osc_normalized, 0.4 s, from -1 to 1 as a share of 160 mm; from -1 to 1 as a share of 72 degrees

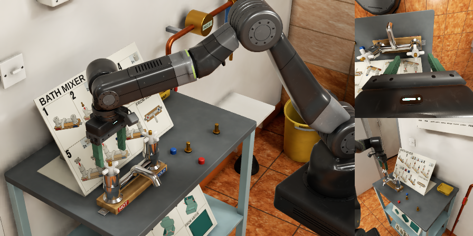R 431 492 171, 0 -1 -100, -18 98 -1, 75. Base. Camera -501 1161 1046, 59 -58 -56, -70 -72 0

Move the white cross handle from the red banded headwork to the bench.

[0.002, 0.013, -0.231, 0.000, 0.000, 0.000, -0.36, 0.000, 0.000, 0.000]
